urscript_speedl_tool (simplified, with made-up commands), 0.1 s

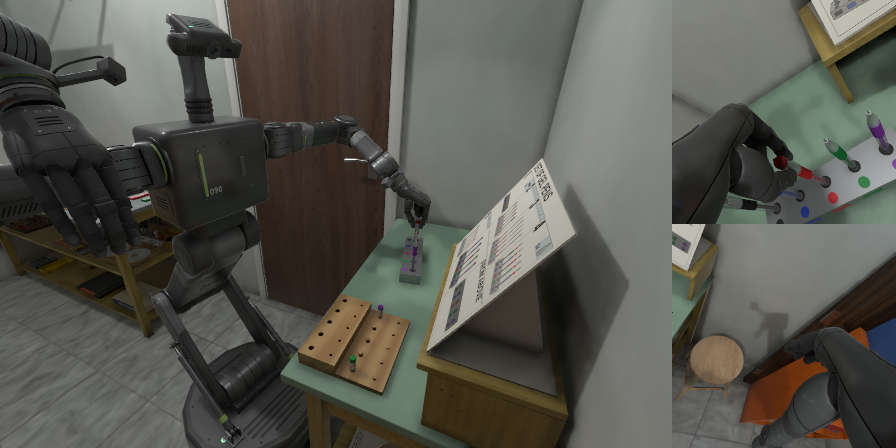R -279 153 340, 0 100 0, 80 0 -61, 96, tips 15 -12 123, 21 106 124, 4 106 125, -13 107 122, -28 104 102. L 259 440 935, 7 100 -2, -96 8 28, 1, tips 12 -35 124, 16 -57 126, 7 -45 63, -11 -43 56, -22 -42 51. Base. Camera 589, -1 42 91, 100 2 0

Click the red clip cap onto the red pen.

right: speedl(in_tool([0.005, 0.004, 0.000, 0.00, 0.00, 0.00]), a=5)
right: rq_move(0)
right: set_thumb([0.000, 0.000, 0.000])
right: set_index([0.000, 0.000, 0.000])
right: set_middle([0.000, 0.000, 0.000])
right: set_ring([0.000, 0.000, 0.000])
right: set_little([0.000, 0.000, 0.000])
left: speedl(in_tool([0.002, -0.006, -0.020, 0.00, 0.00, 0.00]), a=5)
left: rq_move(255)
left: set_thumb([0.002, 0.025, 0.012])
left: set_index([-0.003, -0.029, 0.015])
left: set_middle([0.000, 0.000, 0.000])
left: set_ring([0.000, 0.000, 0.000])
left: set_little([0.000, 0.000, 0.000])
set_base([0.000, 0.000, 0.00])
